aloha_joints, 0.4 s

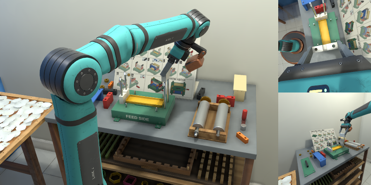R joints 43 -3 99 27 96 66, 514 -287 225, 17 47 -87, 94 -34 0, 79. Base. Camera -545 -185 737, 86 1 -50, -2 -100 -5
[0.757, -0.047, 1.726, 0.478, 1.668, 1.160, 0.72, 0.000, 0.000, 0.000]

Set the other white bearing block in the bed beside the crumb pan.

[0.756, -0.047, 1.741, 0.477, 1.654, 1.154, 0.62, 0.000, 0.000, 0.000]
